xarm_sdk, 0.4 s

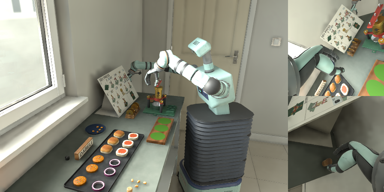R 643 -466 861, 0 0 -100, 94 35 0, 36, tips 13 15 104, 18 64 106, 3 63 105. L 553 195 1090, 0 0 -100, -70 71 -1, 29, tips 13 -18 105, 18 -60 106, 3 -61 105. Base. Camera 830 1514 1531, -16 -92 -36, -99 17 1
right.set_servo_cartesian([643.2, -466.1, 860.6, 179.9, 0.2, 110.3])
right.set_gripper_position(382)
right.move_thumb(13.0, 14.8, 104.2)
right.move_index(18.0, 63.8, 105.5)
right.move_middle(3.1, 63.5, 105.2)
left.set_servo_cartesian([552.5, 195.3, 1090.3, -179.7, 0.0, -135.2])
left.set_gripper_position(308)
left.move_thumb(12.8, -18.4, 104.9)
left.move_index(17.8, -59.9, 105.8)
left.move_middle(3.3, -60.5, 104.9)
base.move(0.0, 0.0, 0.0)

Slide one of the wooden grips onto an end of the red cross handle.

right.set_servo_cartesian([644.8, -466.5, 838.9, 180.0, -0.3, 109.8])
right.set_gripper_position(384)
right.move_thumb(13.2, 14.6, 104.3)
right.move_index(17.6, 63.8, 105.5)
right.move_middle(3.2, 63.5, 105.2)
left.set_servo_cartesian([552.4, 195.3, 1090.2, -179.7, 0.0, -135.2])
left.set_gripper_position(309)
left.move_thumb(13.0, -18.4, 104.9)
left.move_index(17.9, -59.8, 105.8)
left.move_middle(3.3, -60.2, 105.3)
